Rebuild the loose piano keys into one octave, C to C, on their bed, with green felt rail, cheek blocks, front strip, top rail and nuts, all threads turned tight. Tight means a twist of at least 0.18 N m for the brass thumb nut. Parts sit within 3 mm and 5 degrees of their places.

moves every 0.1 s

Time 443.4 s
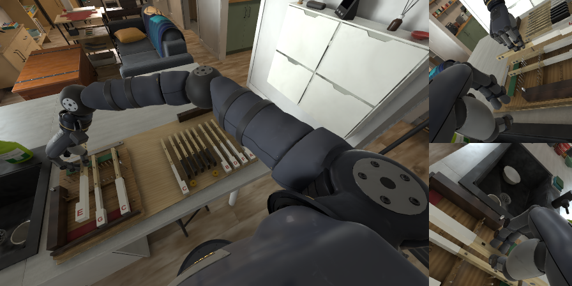C552 R394607313498600498413497451006t515537624i524559625m506558626r490543556l478542551e494553331 L344591269517596524444529422014t515468624i523439625m506439625r490460566l479461559e371556183

R471508486e470510473
R483517493e483512482
R492526497e491515489
R498527500e495515494
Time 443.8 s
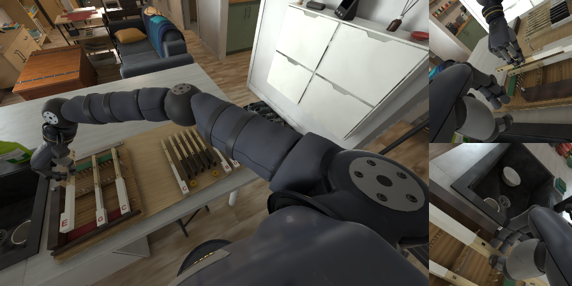C552 R385614309497600498413497451006t515537624i524559625m506558626r490543556l478542551e484558322 L344591269517596524444529422014t515468624i523439625m506439625r490460566l479461559e371556183

R500523501
R500517500
R501511499
R500504500
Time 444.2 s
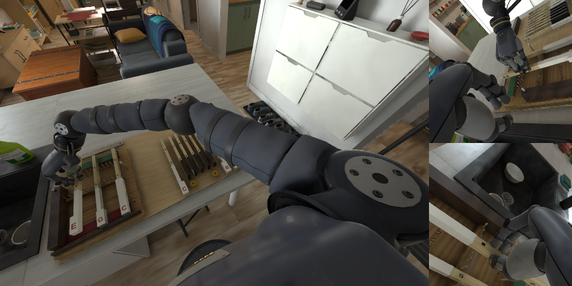C552 R385623309497600499413497451006t515537624i524559625m506558626r490543556l478542551e484563321 L344592269517596524444529422014t515468624i523439625m506439625r490460566l479461559e371556183

hold
hold
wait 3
R501499500
hold
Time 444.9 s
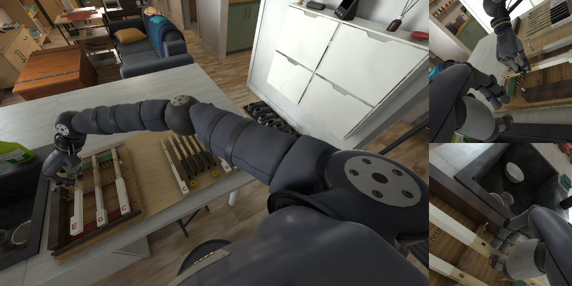C552 R385623309497600499413496451006t515537624i524559625m506558626r490543556l478542551e484563321 L344592269517596524444529422014t515468624i523439625m506439625r490460566l479461559e371556183

hold
hold
R501500500500499501500
R501501500500498502500
R501503501
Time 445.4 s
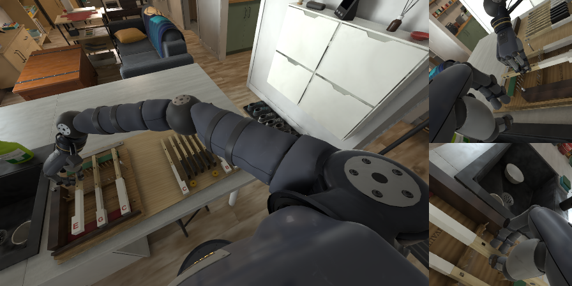C552 R385623309495600499414495450006t515537624i524559625m506558626r490543556l478542551e485564321 L344592269517596524444529422014t515468624i523439625m506439625r490460566l479461559e371556183

R501504501
R500505500
R500506499
R500505499
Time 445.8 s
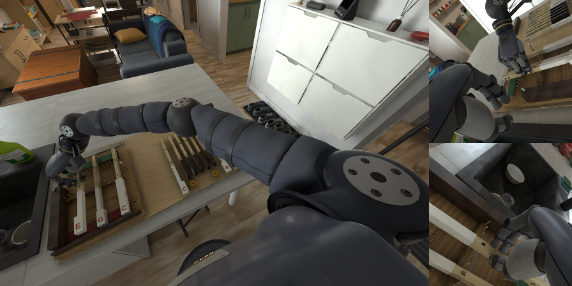C552 R385625309495600499414495450006t515537624i524559625m506558626r490543556l478542551e484565321 L344592269517596524444529422014t515468624i523439625m506439625r490460566l479461559e371556183

R501504500
hold
hold
Rt500513495
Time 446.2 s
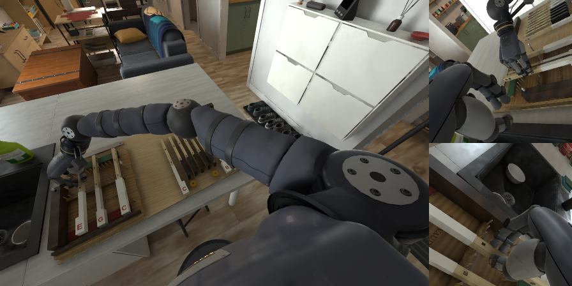C552 R385626309495600498414495450006t515537624i524559625m506558626r490543556l478542551e485566321 L344592269517596524444529422014t515468624i523439625m506439625r490460566l479461559e371556183

hold
R501500501
R500504501500500499500
R500507501
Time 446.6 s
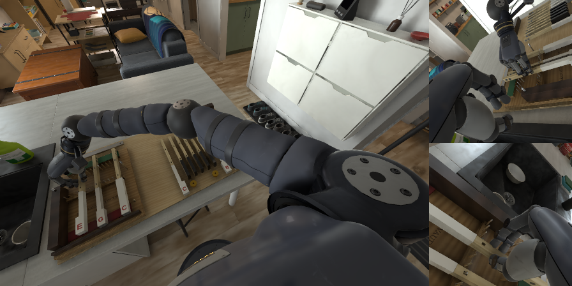C552 R385627309495600499414495450006t515537624i524559625m506558626r490543556l478542551e484567320 L344592269517596524444529422014t515468624i523439625m506439625r490460566l479461559e371556183

R501509500500500499500
R501508500
R501506500
R501504500t500510497i499495498m500494497
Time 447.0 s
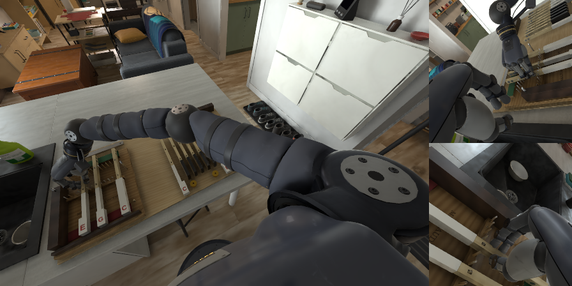C552 R385630309496600498414496450006t515537624i524559625m506558626r490543556l478542551e484568319 L344592269517596524444529422014t515468624i523439625m506439625r490460566l479461559e371556183

Rt500503499i500498499m500498499
Rt500499500i500501500m500501500
Rt500498500i500502500m500502500
Rt500498500i500503500m500502500
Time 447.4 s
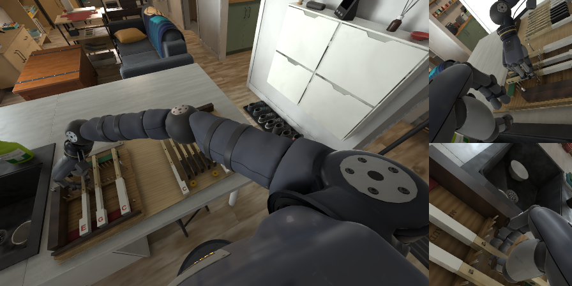C552 R385631309496600498414496450010t515535624i524560625m507560626r490543556l478542551e483569319 L344592269517596524444529422014t515468624i523439625m506439625r490460566l479461559e371556183

Ri500502500
Rm500501500
Ri500499500
hold
Rt500499500r500498503l500499503
Rr501497503
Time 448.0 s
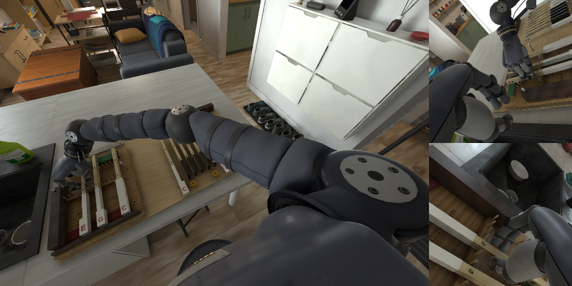C552 R385631309496600499414496450013t515534624i524561625m507562626r490541558l478541553e483569319 L344592269517596524444529422014t515468624i523439625m506439625r490460566l479461559e371556183

R500499500t500499500r500498503
R500495500t500499500r500500502l500500502
R501490500
R505484501r500500502
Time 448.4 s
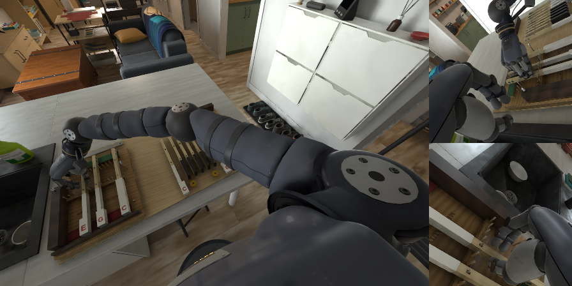C552 R385628309496600499414496450014t515533624i524561625m507562626r490541560l478541555e484568319 L344592269517596524444529422014t515468624i523439625m506439625r490460566l479461559e371556183

R511481502r500499503l501500502
R525483505499500502500
R539488507498500503500r500500502
R553495510497500504500r500500502l500500502
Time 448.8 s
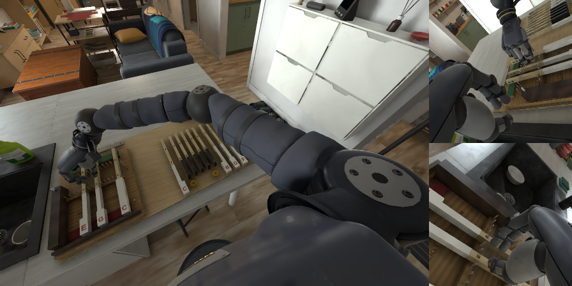C552 R397622311493600498414493450014t515532624i524561625m507562626r490540563l478541557e495564331 L344592269517596524444530422014t515468624i523439625m506439625r490460566l479461559e371556183

R562501511496500505500r500500502
R567506511496500505500r500500502
R568506511496501505500l500499501
R567506511496501505500e574508517
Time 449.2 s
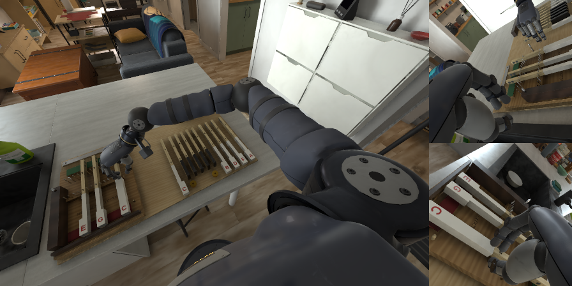C552 R425623315485599493414483451014t515532624i524561625m507562626r490540566l478540559e525567345 L344592269517596524444530422014t515468624i523439625m506439625r490460566l479461559e371556183

R567506511496500505500e573508509
R567507511496500505500l501499501e574509501
R567507511496500505500e574508494
R568507511496500505500e573507487
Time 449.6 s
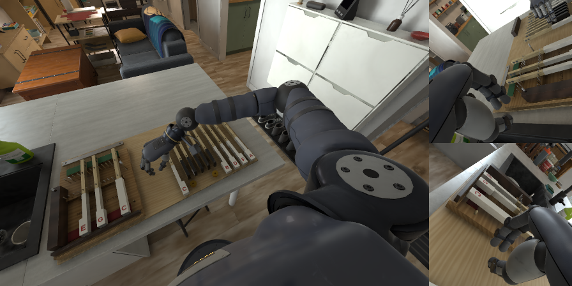C552 R453626320476596488416474453014t515532624i524561625m507562626r490540566l479539560e556569346 L344591269517596524444530422014t515468624i523439625m506439625r490460566l479461559e371556183

R567506511496500505500e571506480
R567506511496500505500e569502474
R566507511496500504500e562497471
R559506510497500504500e551493472
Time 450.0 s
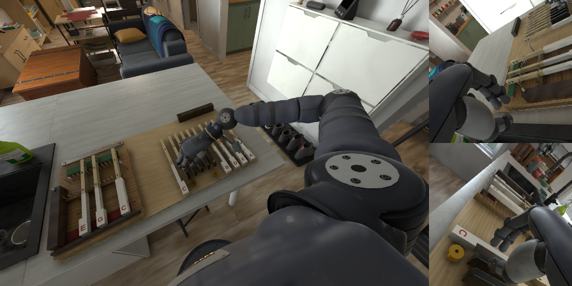C552 R480628324469594484418465455014t515532624i524561625m507562626r490540566l479539560e585570335 L344591269517596524444530422014t515468624i523439625m506439625r490460566l479461559e371556183

R550505509497500504500e539490476
R535504507
R521503505499500501500
R510502502
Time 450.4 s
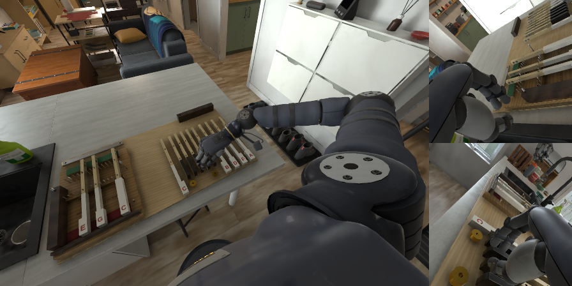C552 R493629326466592482419461456014t515532624i524561625m507562626r490540566l479539560e598566328 L344591269517596524444529422014t515468624i523439625m506439625r490460566l479461559e371556183

hold
hold
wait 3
R500501500
hold
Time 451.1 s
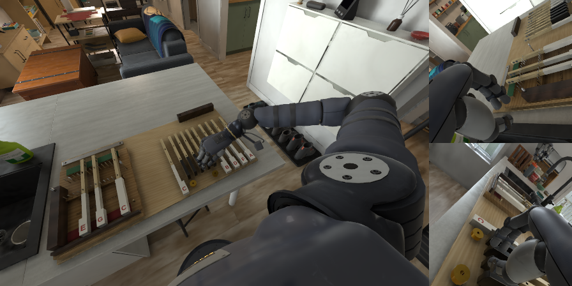C552 R494629326466592482419462456014t515532624i524561625m507562626r490540566l479539560e598566327 L344591269517596524444529422014t515468624i523439625m506439625r490460566l479461559e371556183

hold
hold
R500505499
R500510499
R500511500
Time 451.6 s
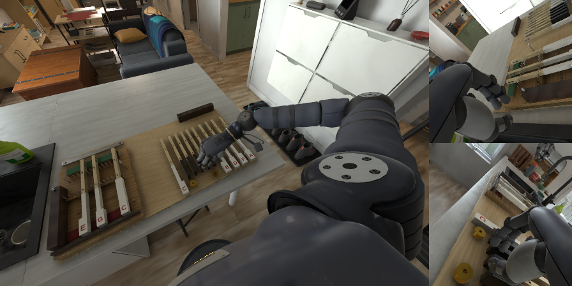C552 R494631326466592482419462456014t515532624i524561625m507562626r490540566l479539560e598567327 L344591269517596524444529422014t515468624i523439625m506439625r490460566l479461559e371556183

R500509500
R500506500
R499503501
R498501503
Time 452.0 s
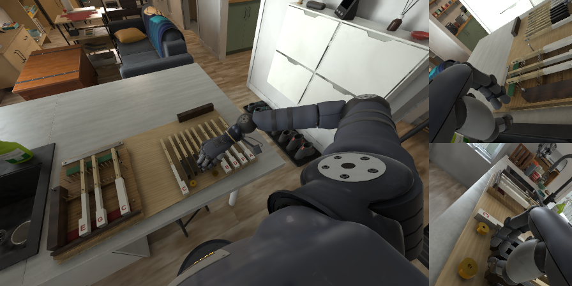C552 R494634326466592482419462456014t515532624i524561625m507562626r490540566l479539560e597568328 L344591269517596524444529422014t515468624i523439625m506439625r490460566l479461559e371556183

R497500505
R497500506
R497500507
R497500506
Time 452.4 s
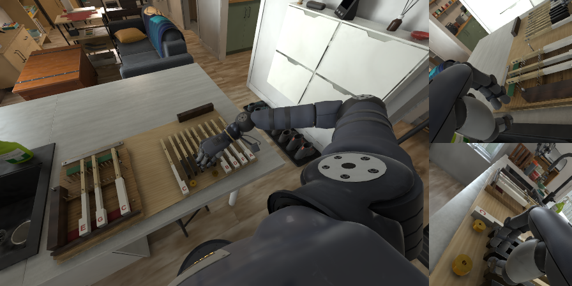C552 R492634329466592482419462456014t516533624i524561625m507562626r490540566l479539560e596569329 L344591269517596524444529422014t515468624i523439625m506439625r490460566l479461559e371556183

R497500506
R497500506
R496500506
R496500505
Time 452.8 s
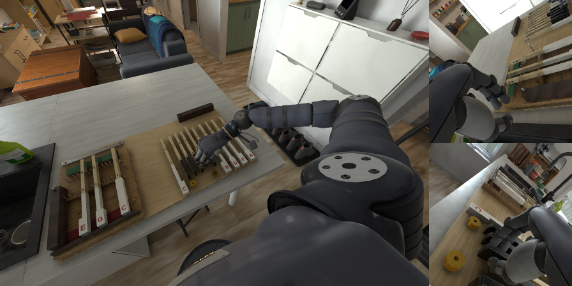C552 R491634331466592482419462456014t516533624i524561625m507562626r490540566l479539560e594570330 L344591269517596524444529422014t515468624i523439625m506439625r490460566l479461559e371556183

R497500506
R497500506
R497500506
R497500506
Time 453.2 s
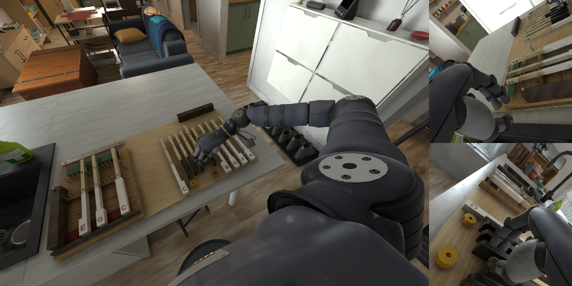C552 R490634334466592481419462456014t516533624i524561625m507562626r490540566l479539560e592571331 L344591269517596524444529422014t515468624i523439625m506439625r490460566l479461559e371556183

R497499506t499499500
R499494502
R500490499
R500490499
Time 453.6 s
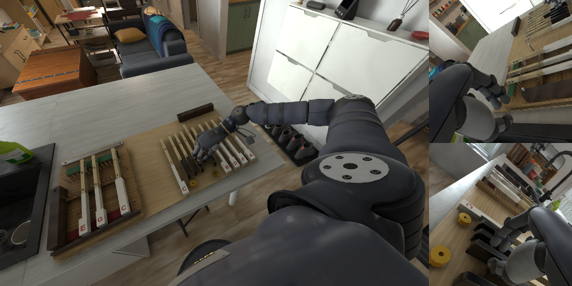C552 R489632335466592482419462456015t515532624i524561625m507562626r490540566l479539560e592570331 L344591269517596524444529422014t515468624i523439625m506439625r490460566l479461559e371556183

R499493503501500498500
R496494511503500494500
R491494520506500490500t500501500e484492513
R487497527508500486500e475491518
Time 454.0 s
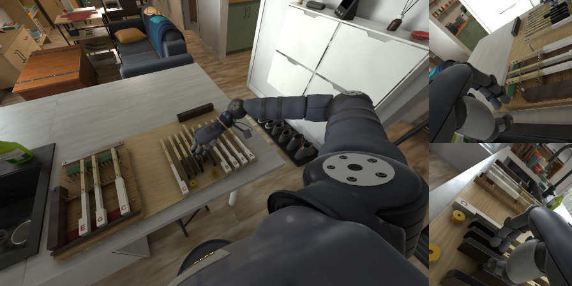C552 R487629339474595486416470454015t515532624i524561625m507562626r490540566l479539560e589568334 L344591269517596524444529422014t515468624i523439625m506439625r490460566l479461559e371556183

R486500531509500483500
R487503528508500485500
R490504521507500489500
R495506512504500493500
